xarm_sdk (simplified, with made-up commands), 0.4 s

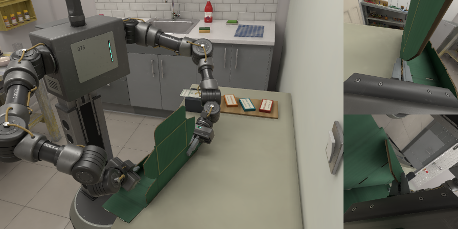R 519 -196 53, -31 80 -52, -91 -8 41, 3. L 614 -6 46, 8 -94 -34, -100 -8 -2, 3. Base. Camera 1109 -656 734, -55 64 -53, 77 63 -5
right.set_servo_cartesian([519.2, -196.1, 52.8, 141.3, 48.4, -116.0])
right.set_gripper_position(21)
left.set_servo_cartesian([613.7, -5.9, 45.9, -177.3, -70.0, -87.8])
left.set_gripper_position(20)
base.move(0.0, 0.0, 0.0)

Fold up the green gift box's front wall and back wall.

right.set_servo_cartesian([519.3, -196.0, 50.7, 141.0, 48.0, -116.3])
right.set_gripper_position(116)
left.set_servo_cartesian([614.2, -5.3, 45.8, -176.7, -70.1, -88.3])
left.set_gripper_position(0)
base.move(0.2, 0.0, 0.0)
